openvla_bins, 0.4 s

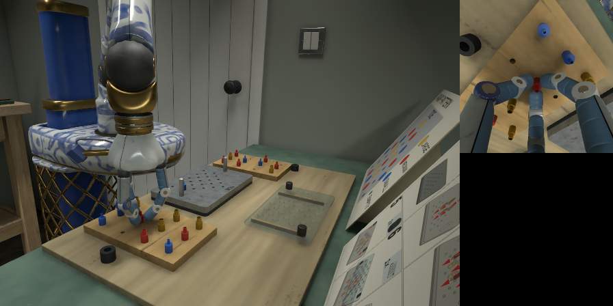R -160 107 526, -4 96 29, 25 -27 93, 11, tips 0 -13 147, 12 7 147, -12 7 147. Base. Camera 301, 3 -96 -28

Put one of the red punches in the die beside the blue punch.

128 123 127 128 128 128 0 128 133 125 121 124 124 135 124 124 128 128 128
